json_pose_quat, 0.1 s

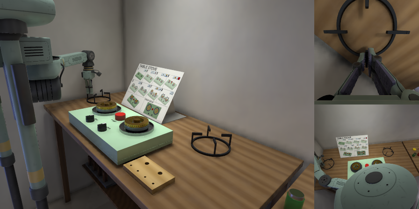R 729 447 63, 0 0 -100, -84 -55 0, 6. Base. Camera -114 -788 445, 76 58 -31, 61 -79 3
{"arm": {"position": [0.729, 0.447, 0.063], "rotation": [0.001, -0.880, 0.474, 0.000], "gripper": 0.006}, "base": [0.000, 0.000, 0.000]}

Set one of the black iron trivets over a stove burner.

{"arm": {"position": [0.729, 0.447, 0.067], "gripper": 0.000}}
